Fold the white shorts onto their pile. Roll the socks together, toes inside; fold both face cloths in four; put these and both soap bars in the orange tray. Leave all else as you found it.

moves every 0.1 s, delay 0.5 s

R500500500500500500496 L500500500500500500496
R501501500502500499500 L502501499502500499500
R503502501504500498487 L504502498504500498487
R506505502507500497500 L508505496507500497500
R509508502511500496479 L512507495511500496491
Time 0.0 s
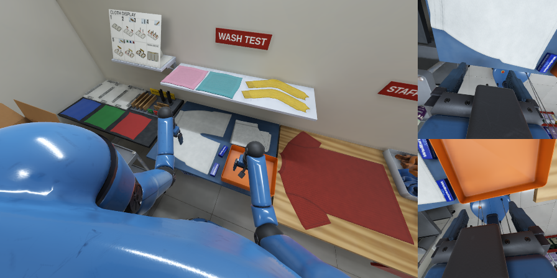C554 R545685329500600500592500460094e549651253 L441685384500600500592500460094e448646307 E523554

R510508503513500495500 L514508494513500494500
R511508503514500494491 L514508494514500494491
R511508503514500494500 L514508494514500494500
R510508503514500494491 L514508494513500494491
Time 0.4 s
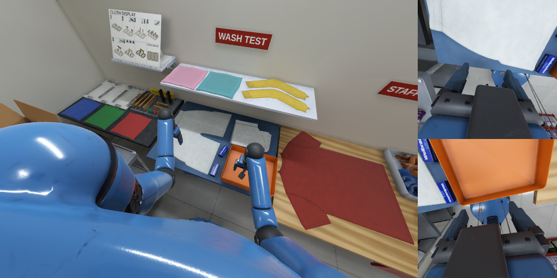C554 R546686329502600504592500460091e549652251 L443686383502600504592500460081e448647304 E523554

R510508504513500494500 L514508494513500494500
R511507504513500494491 L515508495514500494492
R511507503514500494500 L514508494514500495500
R510507502514500494496 L514507494513500495496
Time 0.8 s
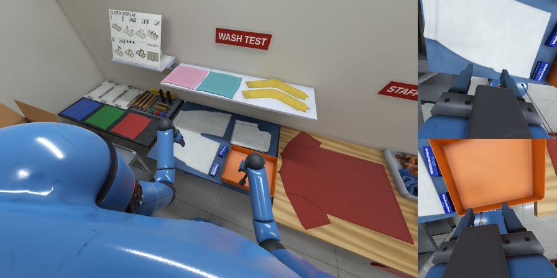C554 R550690331510597524592500460064e549654242 L449690381510597524592500460064e449652292 E523554

R509506502511500495500 L512506495511500495500
R506504502508500497500 L509504496508500496500
R503503501505500498500 L505502498505500498500
L501501500502500499500
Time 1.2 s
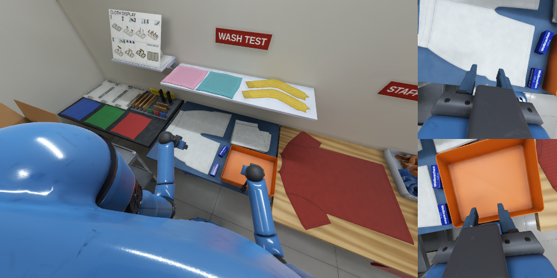C554 R555693332519588543592500460046e550656230 L455693378519588543592500460047e450656276 E523554

hold
L500500500
hold
R500499500
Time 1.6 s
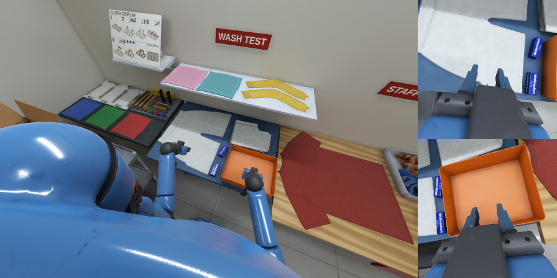C554 R558696333524580556592500460042e550656222 L460696376524580556592500460043e451656265 E523554

hold
Re500505500 Le500505500
L500499500
R500499500e500509500 Le500509501
Re500512501 Le500512501
Re500514501 Le500514501
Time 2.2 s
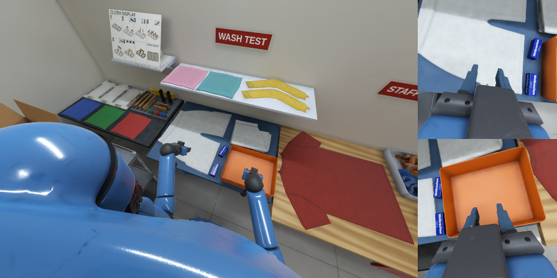C554 R558696333525579556592500460042e550656221 L460696376525579556592500460043e451656264 E523554

Re500514502 Le500514502
Re500515502 Le500515503
Re500517503 Le500517503
Re500518504 Le500518504
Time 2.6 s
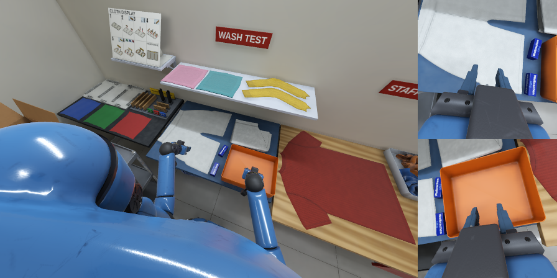C554 R558693333525579556592500460042e550656221 L460693376525579556592500460043e451656264 E523554

Re500519505 L500499500e500519505
Re500519505 Le500519506
Re500519506 Le499519506
Re499519507 Le499519507
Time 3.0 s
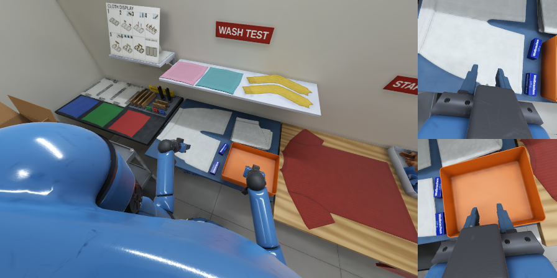C554 R558688333525579556592500460042e550657222 L460688376525579556592500460043e451657265 E523554

R500499500e499519507 Le499519507
Re499519508 Le499519508
Re499519508 Le499519509
Re499519509 Le499519509
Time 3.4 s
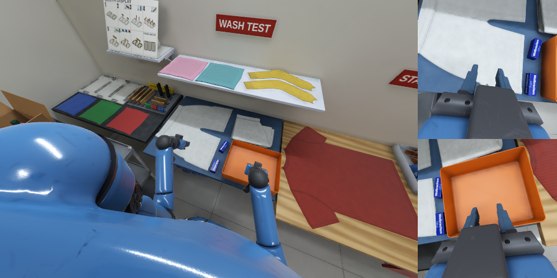C554 R558679333525579556592500460042e550656224 L460678376524579556592500460043e451656267 E523554

Re499519510 Le499519510
Re499519510 Le499519511
Re499519511 Le499519511
Re499519512 Le499519512
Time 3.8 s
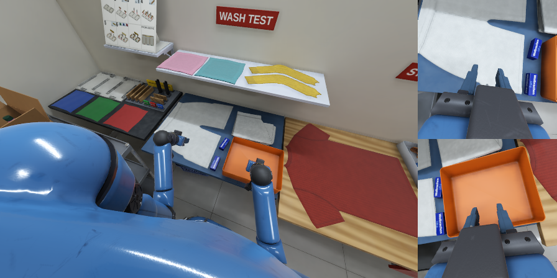C554 R558670333525579556592500460042e550656227 L460670376524579556592500460043e451656270 E523554

Re499519513 L500500500e499519512
Re499518513 Le499518513
Re499517513 L500500500e499517513
Re499516513 Le499516513
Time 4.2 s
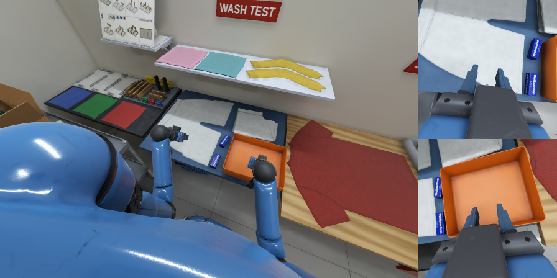C554 R558661333525579556592500460042e549656232 L460661376524579556592500460043e451656275 E523554

R500500500e499513510 L500500500e499513511
Re500510508 Le499510508
Re500507506 Le500507506
Re500506504 L500500500e500506505
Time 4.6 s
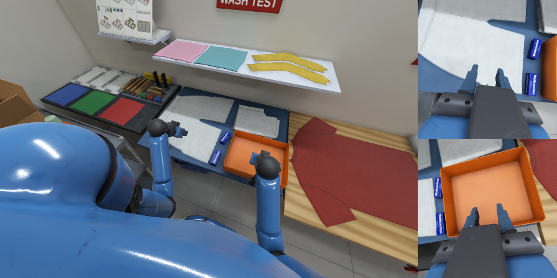C554 R558652333525579556592500460042e549655237 L460652376524579556592500460043e450655280 E523554

R500501500 Le500504503
L500501500
hold
hold
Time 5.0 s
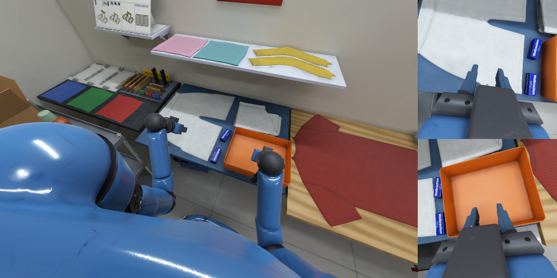C554 R558645333525579556592500460042e548654242 L460645376525579556592500460043e450654285 E523554

hold
B501501500
B504506500
B510515500
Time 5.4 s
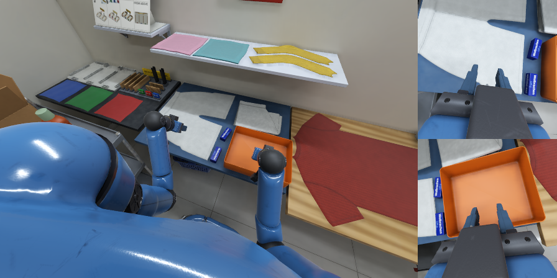C554 R558643333525579556592500460042e548654244 L460643376525579556592500460043e450654287 E523554

B516524500
B522533501
B526539501
R499501502500500500500 B530545501
B533549500
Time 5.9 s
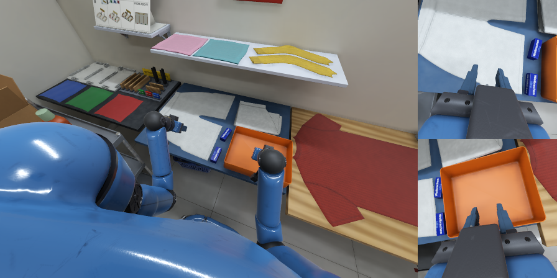C553 R558644333525579556592500460042e548654245 L460643376524579556592500460043e449654287 E523553

B535552500
B536553501
B536554501
B535553501
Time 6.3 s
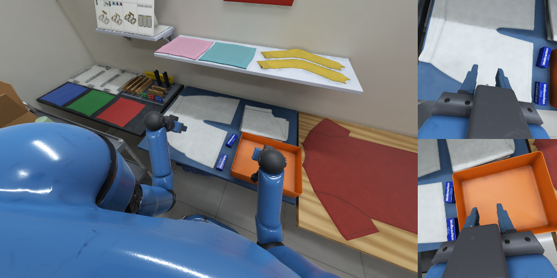C554 R558644333525579556592500460042e548654244 L460644376524579556592500460043e450654287 E523553

B534550501
B531546501
B528541500
B524536500
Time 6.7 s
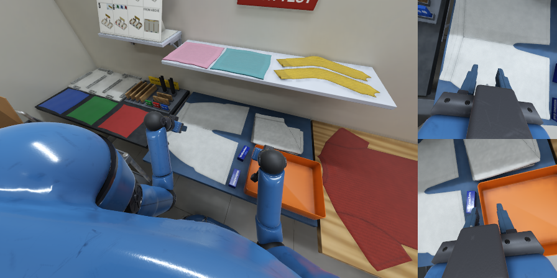C554 R558644333524579556592500460042e548654244 L460644376524579556592500460043e450654287 E523553

B519529500
B513520501
B508511501
hold
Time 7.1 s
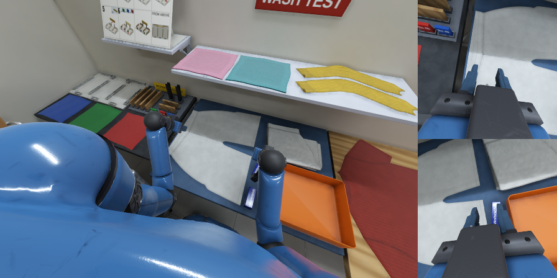C554 R559644333525579556592500460042e549654243 L460644376525579556592500460043e450654286 E523554

hold
hold
hold
hold
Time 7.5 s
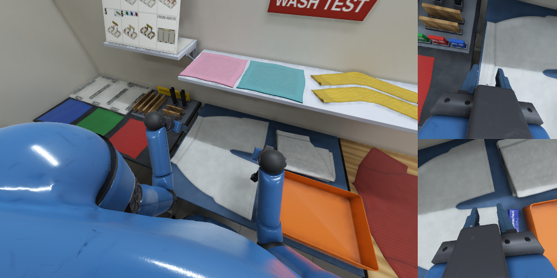C554 R559644333525579556592500460042e549654243 L460644376525579556592500460043e450654286 E523554

hold
hold
hold
hold
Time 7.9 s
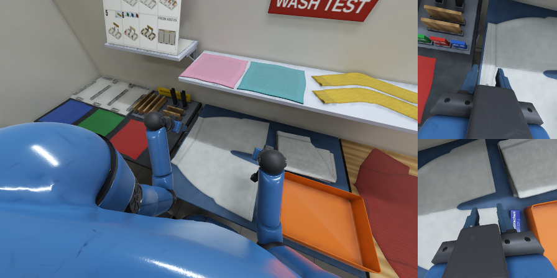C554 R558644333524579556592500460042e548654244 L460643376524579556592500460043e449654287 E523553

E488498
E462494
E434490
E418488
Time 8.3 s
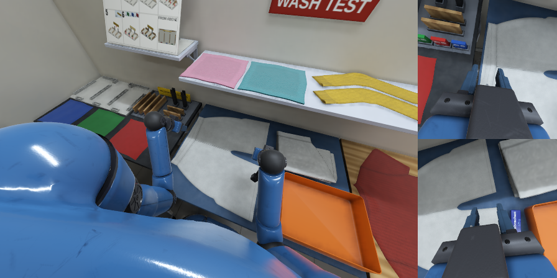C554 R559644333525579556592500460042e549654243 L460644376525579556592500460043e450654286 E523554

E425489
E450492
hold
hold
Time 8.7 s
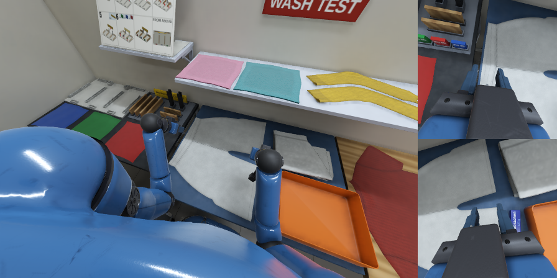C553 R553644336521579558594500465042e548654246 L452644374521579557594500465043e447654284 E520553

hold
hold
hold
hold
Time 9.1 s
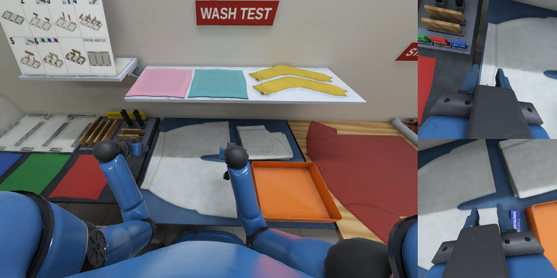C550 R518645348502579561600500496042e541655261 L410645353503579561600500496043e433655266 E502550

R500502509 L501501505
R499504519500499500500 L501503510
R499507528501498500500 L502506515
R499509535501497500500 L502508520501499500500
R499510541501497500500 L502509523
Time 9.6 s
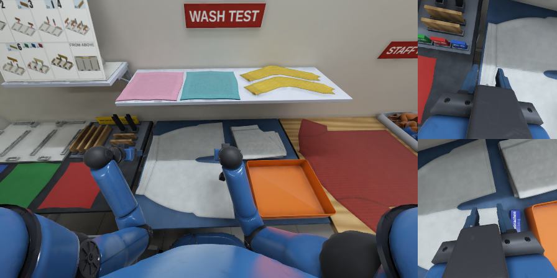C550 R514645349500579561600500499042e540655263 L407645350501579561600500499043e432655264 E500550

R498512543501497500500 L503510524
R498513544501497500500 L503511525501500500500
R498513544501497501500 L502512526502499500500
R498513543501497501500 L502513526
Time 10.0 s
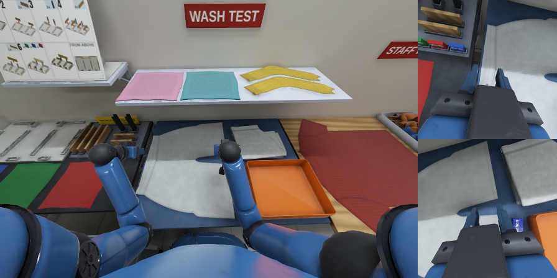C550 R514647359499579562600500501042e539654266 L407647355500579561600500499043e432654265 E500550

R498514543502497500500 L503514526
R498514543502497500500 L503514526501500500500
R498515543501497500500 L503515527501499500500
R498515543501498500500 L502515527501499500500
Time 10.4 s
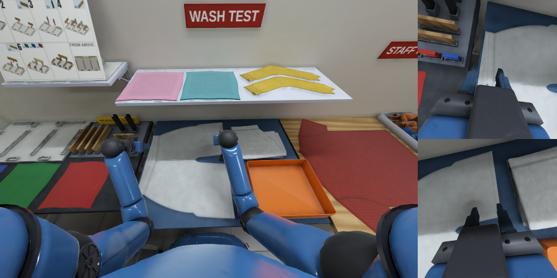C550 R513653378496578562600500506042e538651276 L408652366500578563600500500043e432653269 E500550

R498515543501498500500 L502516527
R498516542 L502517528
R498517541 L502518527
R498517539 L502519526
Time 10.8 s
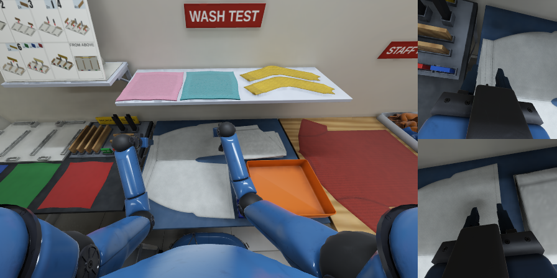C550 R512660397493577563599500510042e537645288 L410658378499577563600500501043e432652274 E500550

R498515535 L502518525
R499512528 L502514520
R499509520 L502510513501500500500
R499504510 L501505506
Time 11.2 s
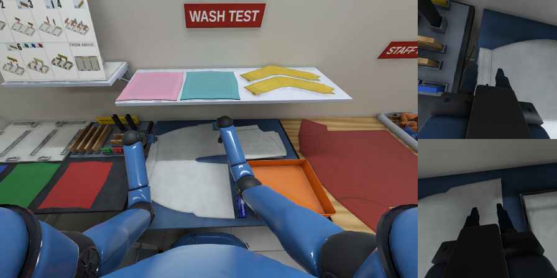C550 R512667417492577563599500512042e536636301 L411666391499577564600500502043e432649280 E500550

hold
hold
hold
L500500500
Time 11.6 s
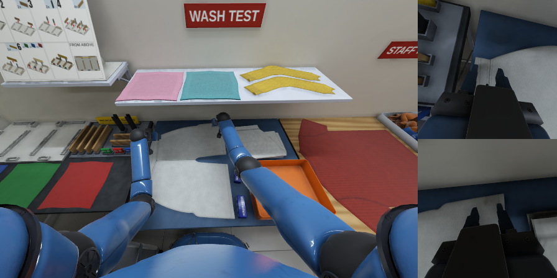C550 R511674431492577564599500512042e534622314 L412674401499577564600500502043e431646287 E500550

hold
R500501500
L501501500
R500501499 L502502500
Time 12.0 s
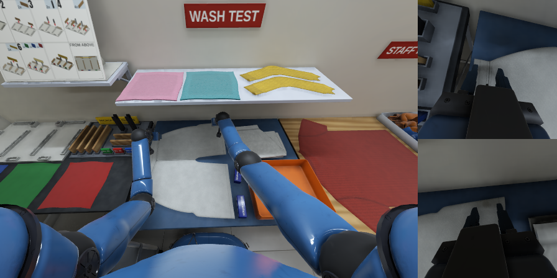C550 R511674432492577564599500512042e533617318 L412674402499576564600500502043e431646288 E500550

R500502499 L503503499
R500502500 L502503499
R500501500
R500501500 L500501500
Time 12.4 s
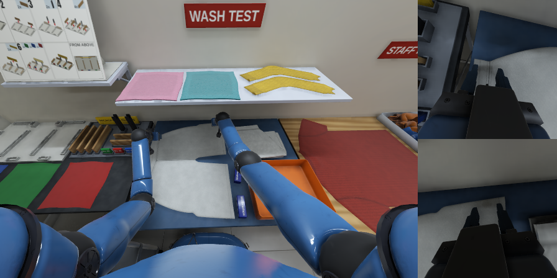C550 R511675432492577564599500513042e533617318 L412675402499576564600500502043e431646288 E500550

L500502500
R500500500
R501501500 L500501500
R501502500 L500502500
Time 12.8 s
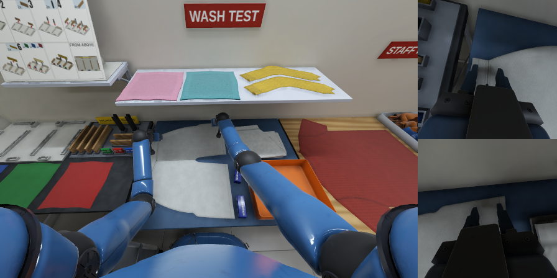C550 R511676432492577564599500513042e533617318 L413676402499576564600500502043e432646288 E500550

hold
L500501499
R499501500 L500502499
hold
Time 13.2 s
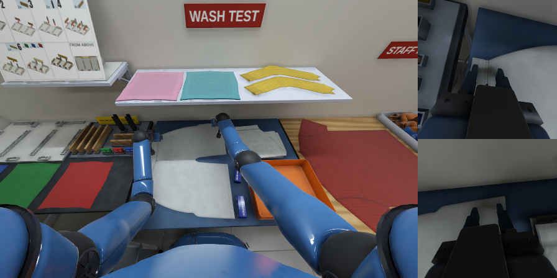C550 R511676432492577564599500513042e533617318 L413677402499576564600500502043e432646288 E500550

R500501500 L500501500
hold
hold
hold
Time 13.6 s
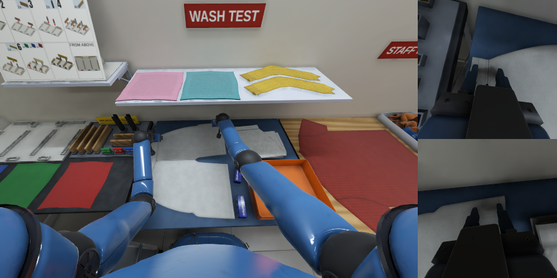C550 R511677432492577564599500512042e533616318 L413678402499577564600500502043e432646287 E500550

R500500499 L500500500
R500501499 L500501500
R500502500 L500501500
L500502500
R500501500
